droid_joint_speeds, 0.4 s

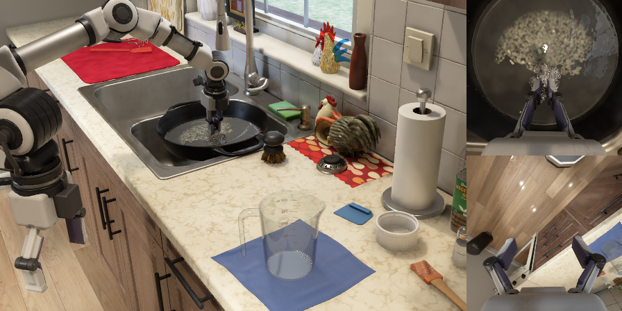R joints 151 0 94 0 -56 0, 564 -247 264, 0 0 -100, 0 100 0, 96. L joints 120 57 60 -47 -55 -63, 452 747 7, -15 15 -98, 65 76 2, 9. Torso joints 720. Camera 1001 -791 759, -27 84 -46, 96 28 -5

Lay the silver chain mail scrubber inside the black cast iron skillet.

[0.00, 0.00, 0.00, 0.00, 0.00, 0.00, 0.00, 0.00, 0.00, -0.01, 0.01, -0.01, -0.01, 0.57, 0.000]
